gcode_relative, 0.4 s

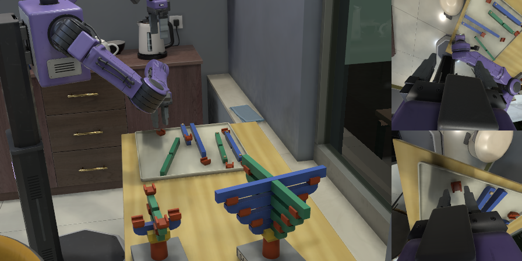R 392 -78 55, -1 0 -100, 97 23 -1, 35. L 421 -54 402, 0 0 -100, 0 -100 0, 94. Base. Camera -189 -1789 772, 36 85 -39, 91 -41 -4

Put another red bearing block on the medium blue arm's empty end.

T1 G91 G1 X-0.4 Y0.3 Z-25.1 A0.0 B0.0 C0.0 S35.4
